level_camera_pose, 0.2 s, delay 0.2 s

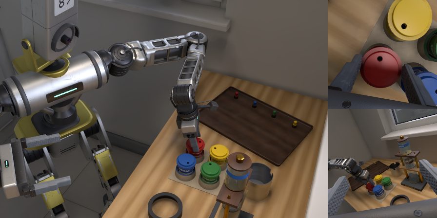R -233 635 573, 93 7 37, 35 14 -92, 110. L 111 944 933, 25 97 -4, -13 0 -99, 62. Base. Camera 1025, 0 65 76, 100 0 0
R442659393593507537535514408110 L528736483525597496487500401062 B500500500

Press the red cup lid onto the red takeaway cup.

L528735483525597497487500401068
